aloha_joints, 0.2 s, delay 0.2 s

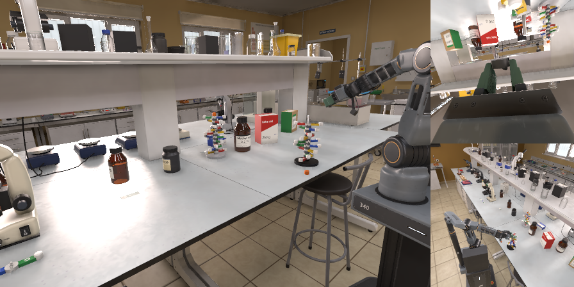R joints 113 -17 126 65 34 99, -11 -410 1224, 20 -84 -50, 97 23 0, 28. Torso joints 521. Base. Camera 1004 481 1369, -39 -88 -26, -91 41 -5
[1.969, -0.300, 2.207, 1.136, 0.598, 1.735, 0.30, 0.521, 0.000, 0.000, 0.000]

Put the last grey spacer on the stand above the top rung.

[1.974, -0.299, 2.204, 1.134, 0.603, 1.737, 0.00, 0.521, 0.066, 0.003, 0.091]
